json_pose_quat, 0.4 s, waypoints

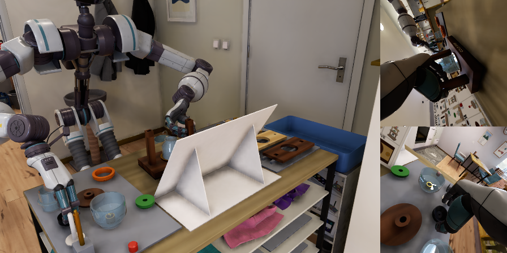R 761 -397 55, 2 0 -100, 100 1 2, 66, tips 21 15 153, 30 101 155, 5 101 154. L 674 127 113, 96 -11 -26, 11 99 -3, 20, tips 18 -36 153, 34 -76 155, 8 -77 155. Base. Camera 1549 -568 588, -72 58 -38, 64 77 -3
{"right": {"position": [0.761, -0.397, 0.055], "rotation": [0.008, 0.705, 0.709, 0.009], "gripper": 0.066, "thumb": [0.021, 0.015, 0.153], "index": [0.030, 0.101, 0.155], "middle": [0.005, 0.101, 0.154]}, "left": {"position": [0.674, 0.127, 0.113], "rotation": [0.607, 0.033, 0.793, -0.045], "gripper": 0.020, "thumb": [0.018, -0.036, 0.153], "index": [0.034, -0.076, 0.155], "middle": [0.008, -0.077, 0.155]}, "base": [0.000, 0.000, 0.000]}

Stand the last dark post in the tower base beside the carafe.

{"right": {"position": [0.762, -0.397, 0.033], "rotation": [0.009, 0.706, 0.708, 0.009], "gripper": 0.051, "thumb": [0.021, 0.024, 0.153], "index": [0.030, 0.092, 0.155], "middle": [0.005, 0.093, 0.154]}, "left": {"position": [0.675, 0.127, 0.112], "rotation": [0.607, 0.034, 0.792, -0.045], "gripper": 0.025, "thumb": [0.019, -0.033, 0.153], "index": [0.034, -0.080, 0.155], "middle": [0.008, -0.081, 0.154]}}
